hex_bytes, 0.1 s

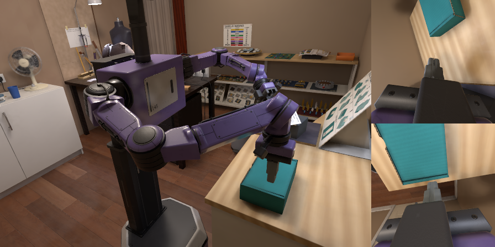R 222 447 520, 1 100 -1, 84 -2 -54, 0. L 339 392 840, 21 63 -75, -15 77 61, 0. Base. Camera 573, -3 44 90, 100 7 0

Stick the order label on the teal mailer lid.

800800800800800800FF88B47998AB7FB8CA890FFF800800800
